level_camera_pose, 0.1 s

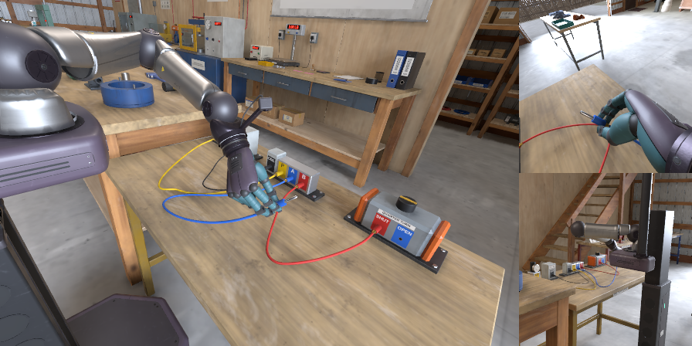R 58 313 418, 66 75 1, -16 15 -98, 8, tips 15 34 124, 24 58 126, 6 56 125, -10 43 56, -22 41 50. Base. Camera 460, 4 49 87, 100 -9 0
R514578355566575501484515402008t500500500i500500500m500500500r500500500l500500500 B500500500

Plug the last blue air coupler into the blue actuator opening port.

R514578355567574501484515402000t502516495i498490496m500493497
